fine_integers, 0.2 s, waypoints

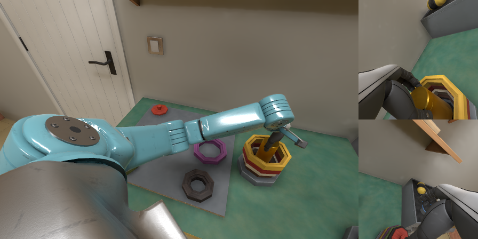R 540 -89 520, 0 0 -100, 100 0 0, 96, tips 15 -12 123, 21 106 124, 4 106 125. L 596 178 167, 1 0 -100, -100 -10 -1, 45, tips 14 -16 124, 22 -75 126, 4 -76 125. Base. Camera 103 67 617, 45 60 -66, 80 -60 0
54010,-8937,52018,-22216,-22211,-9,9600,1503,-1200,12308,2122,10563,12425,404,10632,12533,59621,17823,16673,-23254,21048,-98,4512,1425,-1555,12425,2206,-7533,12552,387,-7602,12543,0,0,0

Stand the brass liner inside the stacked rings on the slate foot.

53993,-8934,52025,-22216,-22214,-14,9600,1500,-1198,12308,2123,10560,12426,403,10630,12534,59563,17723,15337,-23321,21110,-112,3109,1649,-4157,11827,2092,-5870,12119,402,-6601,12221,-5,49,-5
